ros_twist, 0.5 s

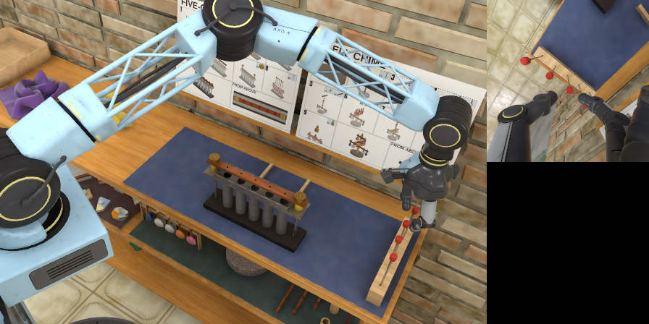R 818 -348 222, 1 0 -100, 50 86 1, 38, tips 0 -32 176, 30 125 157, 0 29 178, -30 125 157. Camera 79 -702 1078, 42 58 -70, 82 -57 1

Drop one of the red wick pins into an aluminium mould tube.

twist: {linear: {x: 0.003, y: 0.009, z: -0.059}, angular: {x: 0.05, y: -0.03, z: 0.01}}
gripper: {position: 0.023}
thumb: {thumb_x: 0.000, thumb_y: 0.008, thumb_z: -0.003}
index: {index_x: 0.000, index_y: -0.001, index_z: 0.002}
middle: {middle_x: 0.000, middle_y: -0.012, middle_z: -0.002}
ring: {ring_x: 0.000, ring_y: -0.005, ring_z: 0.003}
